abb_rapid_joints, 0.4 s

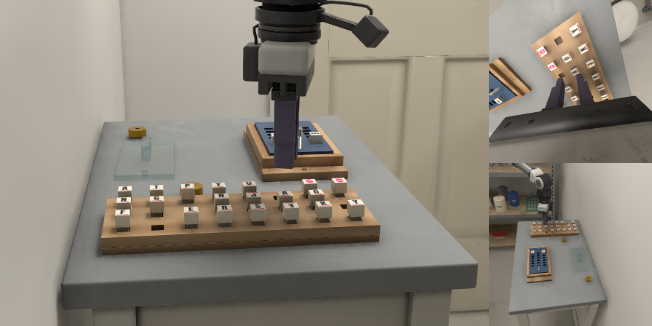R joints -45 108 96 119 77 76 -34, 656 -106 940, 1 -1 -100, 60 80 0, 24. Torso joints 650. Base. Camera 1052 552 1168, -44 -84 -30, -88 47 0
MoveAbsJ [-45.0,108.2,95.7,118.6,76.6,75.9,-34.1], vmax, fine, tool0;
g_MoveTo 24.0;
Set_torso [649.6];
Set_base [0.0,0.0,0.0];

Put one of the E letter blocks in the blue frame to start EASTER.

MoveAbsJ [-48.5,107.8,99.2,116.1,77.9,74.0,-43.5], vmax, fine, tool0;
Set_base [-0.3,0.0,0.0];
